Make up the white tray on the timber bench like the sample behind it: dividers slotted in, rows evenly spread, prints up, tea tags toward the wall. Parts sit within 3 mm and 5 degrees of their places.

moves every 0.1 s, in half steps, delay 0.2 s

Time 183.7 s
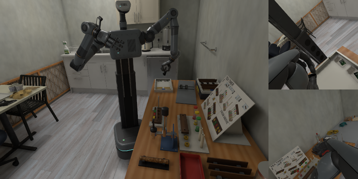C523 R479529493580556524527503404096t517487622i529606623m506607625r482607621e385570545 L579626635500600500595500468001t517468607i525443609m506456573r487459565e591492635

L523514499502530499500
L525514498499530498500
L525514498499530498500
L523514499500530500500
L525514498500530500500
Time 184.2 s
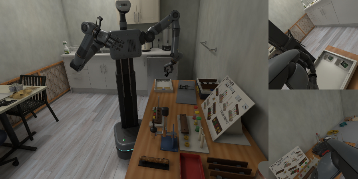C523 R479529493580556524527503404096t517487622i529606623m506607625r482607621e385570545 L586631634500600500582500443001t517468607i525443609m506456573r487459565e594497633

L524514496500530500500
L523514499501528497500
L522516499501526497500
L519516498500526500500
L517516499500524500500
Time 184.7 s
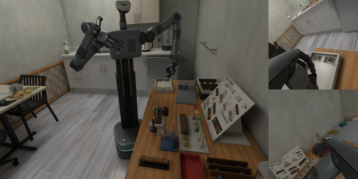C523 R479529493580556524527503404096t517487622i529606623m506607625r482607621e385570545 L593635634501600500562500421001t517468607i525443609m506456573r487459565e597501632

L517516499500524500500
L515516500500522500500
L515514500499522498500
L517514499499522498500
L515516500500522500500
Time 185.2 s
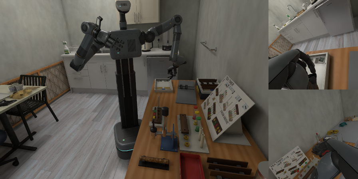C523 R479529493580556524527503404096t517487622i529606623m506607625r482607621e385570545 L597639634500600500543500410001t517468607i525443609m506456573r487459565e600506631

L515516500500524500500
L514516498500524500500
L517516499499522498500
L517516499499522498500
L515516500500522500500
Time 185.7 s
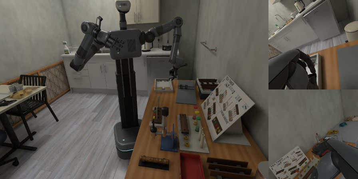C523 R479529493580556524527503404096t517487622i529606623m506607625r482607621e385570545 L601643633500600500525500403001t517468607i525443609m506456573r487459565e601510631

L513514499500520500500
L511512500500516500500
L509506501500510500500
hold
hold
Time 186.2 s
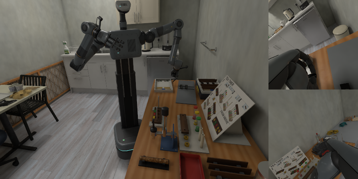C523 R479529493580556524527503404096t517487622i529606623m506607625r482607621e385570545 L605647633500600500507500400001t517468607i525443609m506456573r487459565e602514632

hold
hold
hold
hold
hold
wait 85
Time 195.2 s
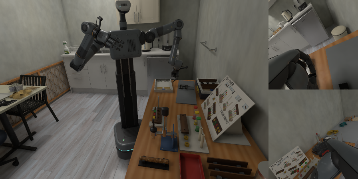C523 R479529493580556524527503404096t517487622i529606623m506607625r482607621e385570545 L605647633500600500506500400001t517468607i525443609m506456573r487459565e602514632

L492514501
L484524503
L476520504
L471510504
L469504504
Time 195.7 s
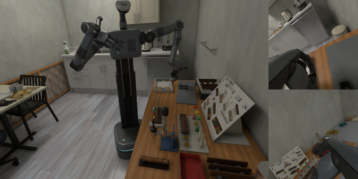C523 R479529493580556524527503404096t517487622i529606623m506607625r482607621e385570545 L603650634500600500506500400001t517468607i525443609m506456573r487459565e603517632

L469502504
L469502504
L472504505
L472508505
L471512504
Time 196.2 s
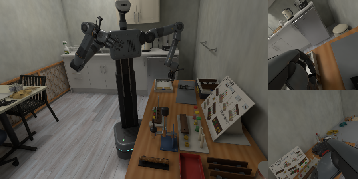C523 R479529493580556524527503404096t517487622i529606623m506607625r482607621e385570545 L594652635500600500506500400001t517468607i525443609m506456573r487459565e604519632

L473512503
L474512505
L474514505
L476516504
L479518502
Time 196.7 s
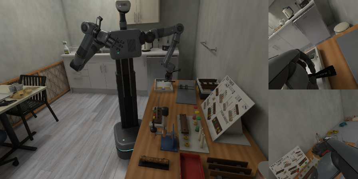C523 R479529493580556524527503404096t517487622i529606623m506607625r482607621e385570545 L587655636500600500506500400001t517468607i525443609m506456573r487459565e604524633

L484520503
L486520502
L487520501
L490518502
L490514502
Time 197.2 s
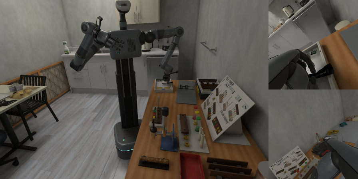C523 R479529493580556524527503404096t517487622i529606623m506607625r482607621e385570545 L582660637500600500506500400001t517468607i525443609m506456573r487459565e605531634

L486510502
L479506502
L476502504
L476500504
L476500504
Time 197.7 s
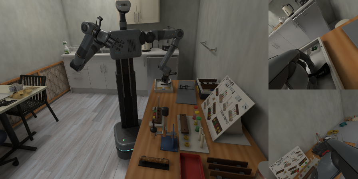C523 R479529493580556524527503404096t517487622i529606623m506607625r482607621e385570545 L578663637500600500506500400001t517468607i525443609m506456573r487459565e605535635

L477500503
L486500502
hold
hold
hold
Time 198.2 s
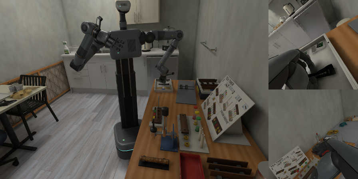C523 R479529493580556524527503404096t517487622i529606623m506607625r482607621e385570545 L573663638500600500506500400001t517468607i525443609m506456573r487459565e605537635

hold
hold
hold
hold
hold
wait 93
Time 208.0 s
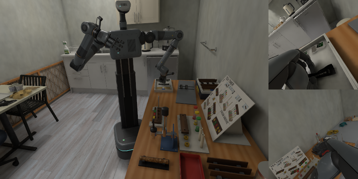C523 R479529493580556524527503404096t517487622i529606623m506607625r482607621e385570545 L573663638500600500506500400001t517468607i525443609m506456573r487459565e605537635

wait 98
L498498501500490500500
L498496501500478500500
L498494501500472500500
L500496500500470500500
L500498500500470500500
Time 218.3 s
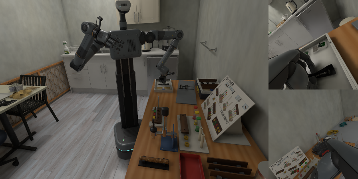C523 R479529493580556524527503404096t517487622i529606623m506607625r482607621e385570545 L573662638500600500517500401001t517468607i525443609m506456573r487459565e605534635

L500498500500470500500
L498498501500470500500
L498500501500470500500
L500500500500470500500
L500498500500470500500
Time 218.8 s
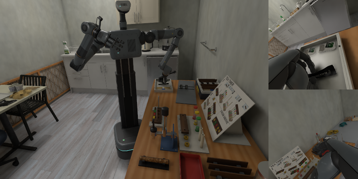C523 R479529493580556524527503404096t517487622i529606623m506607625r482607621e385570545 L573662638501600500546500411001t517468607i525443609m506456573r487459565e605531634

L500498500500470500500
L498500501501470502500
L498500501501470502500
L500500500500470500500
L501500502500470500500
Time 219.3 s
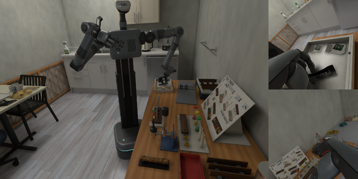C523 R479529493580556524527503404096t517487622i529606623m506607625r482607621e385570545 L572661638500600500567500426001t517468607i525443609m506456573r487459565e605528634

L498500501498470501500
L498500501498470501500
L500500500500470500500
L500498500500470500500
L498498501500470500500
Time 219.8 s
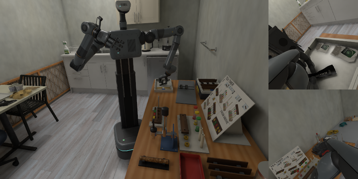C523 R479529493580556524527503404096t517487622i529606623m506607625r482607621e385570545 L572662638501600500585499448001t517468607i525443609m506456573r487459565e604527634

L500500500500470500500
L500500500501470502500
L500500500501470502500
L498500501500470500500
L499500503500470500500
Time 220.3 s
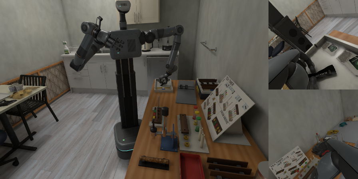C523 R479529493580556524527503404096t517487622i529606623m506607625r482607621e385570545 L572661638500600501597500474001t517468607i525443609m506456573r487459565e604526634

L498500501498470501500
L498500501498470501500
L500500500500470500500
L500500500501474502500
L500500500501480502500
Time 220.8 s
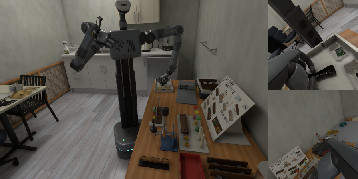C523 R479529493580556524527503404096t517487622i529606623m506607625r482607621e385570545 L572661639501600500600499502001t517468607i525443609m506456573r487459565e604525635

L498500501500490500500
hold
hold
hold
hold
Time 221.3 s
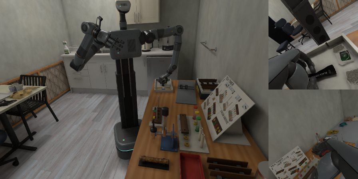C523 R479529493580556524527503404096t517487622i529606623m506607625r482607621e385570545 L572661639501600501599499514001t517468607i525443609m506456573r487459565e604526636

L500504496
L499506494e499506507
L500508496e497508514
L500506500
hold
